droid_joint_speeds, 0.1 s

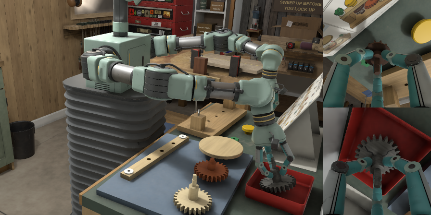R joints 95 30 -99 52 -117 83 11, 727 -307 65, 34 -5 -94, -92 18 -34, 24, tips 0 -19 146, 17 11 146, -18 11 146. L joints 101 20 -107 60 -105 101 -96, 633 173 74, 0 0 -100, -20 -98 0, 19, tips 0 18 145, 15 -8 145, -16 -8 145. Torso joints 332. Base. Camera 732 -1208 565, -36 86 -35, 92 40 4

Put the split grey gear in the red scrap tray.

[0.20, 0.11, -0.04, 0.27, -0.02, 0.18, 0.06, 0.73, 0.000, -0.065, 0.007, 0.065, 0.024, 0.005, -0.055, 0.023, 0.005, 0.00, 0.01, 0.00, 0.01, 0.00, 0.00, 0.01, 0.97, 0.000, 0.000, 0.000, 0.000, 0.000, 0.000, 0.000, 0.000, 0.000, 0.000, 0.000, 0.000, 0.00]
